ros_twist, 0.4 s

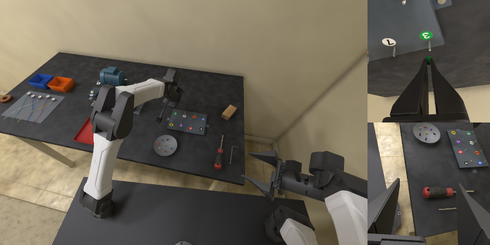R 215 -181 224, 38 75 -54, 92 -36 15, 75. L 566 110 60, 51 -17 -84, 33 94 1, 5. Camera 26 7 696, 57 6 -82, 10 -99 0

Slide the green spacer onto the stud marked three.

right_twist: {linear: {x: 0.000, y: 0.000, z: 0.000}, angular: {x: 0.00, y: 0.00, z: 0.00}}
right_gripper: {position: 0.075}
left_twist: {linear: {x: 0.017, y: -0.004, z: -0.017}, angular: {x: 0.00, y: 0.01, z: 0.00}}
left_gripper: {position: 0.000}
